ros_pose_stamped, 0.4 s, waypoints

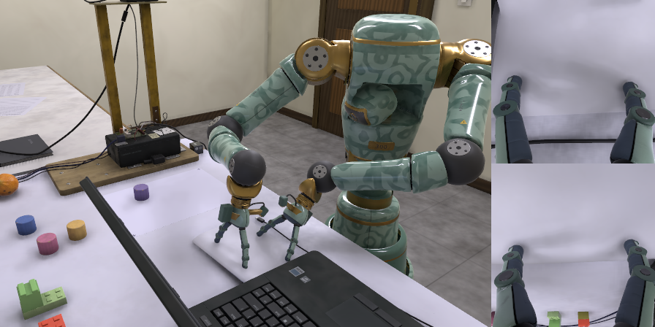R 395 -303 21, 17 -17 -97, 70 71 0, 83, tips 0 -50 97, 0 49 97. L 341 -225 8, 48 -52 -70, -73 -68 0, 83, tips 0 50 96, 0 -49 97. Camera 1028 -155 500, -90 -17 -41, -18 98 0
right_pose: {position: {x: 0.3950, y: -0.3035, z: 0.0209}, orientation: {x: 0.376, y: 0.919, z: -0.044, w: 0.111}}
right_gripper: {position: 0.0832}
right_thumb: {thumb_x: 0.0000, thumb_y: -0.0497, thumb_z: 0.0967}
right_index: {index_x: 0.0000, index_y: 0.0489, index_z: 0.0966}
left_pose: {position: {x: 0.3410, y: -0.2251, z: 0.0082}, orientation: {x: 0.846, y: -0.370, z: 0.353, w: 0.153}}
left_gripper: {position: 0.0832}
left_thumb: {thumb_x: 0.0000, thumb_y: 0.0497, thumb_z: 0.0962}
left_index: {index_x: 0.0000, index_y: -0.0492, index_z: 0.0972}

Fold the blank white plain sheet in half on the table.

right_pose: {position: {x: 0.4102, y: -0.3181, z: 0.0091}, orientation: {x: 0.375, y: 0.919, z: -0.044, w: 0.111}}
right_thumb: {thumb_x: 0.0000, thumb_y: -0.0492, thumb_z: 0.0965}
right_index: {index_x: 0.0000, index_y: 0.0491, index_z: 0.0965}
left_pose: {position: {x: 0.3413, y: -0.2244, z: 0.0055}, orientation: {x: 0.847, y: -0.369, z: 0.351, w: 0.153}}
left_gripper: {position: 0.0830}
left_thumb: {thumb_x: 0.0000, thumb_y: 0.0492, thumb_z: 0.0963}
left_index: {index_x: 0.0000, index_y: -0.0502, index_z: 0.0967}
